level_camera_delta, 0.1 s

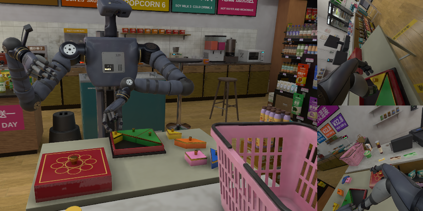R -401 138 1014, 84 50 20, 18 9 -98, 96, tips 15 -12 123, 23 106 124, 6 106 125, -10 40 66, -21 39 59. L -196 410 1135, 22 93 -31, 82 -1 57, 37, tips 15 -21 125, 24 -72 126, 7 -73 125, -10 -40 64, -22 -39 59. Base. Camera 482, 0 25 97, 100 -2 0

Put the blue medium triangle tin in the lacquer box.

R500500500t500500500i500500500m500500500r500499500l500500500 L514482495499497499499t500500500i500500500m500500500r500500501l500500500
